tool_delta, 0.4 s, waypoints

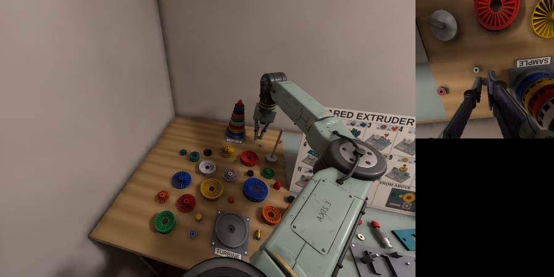R 236 474 574, 0 100 0, -93 0 36, 10. Base. Camera 522, 0 65 76, 100 0 0

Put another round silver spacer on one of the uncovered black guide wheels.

R508494389500500516497 B500500500
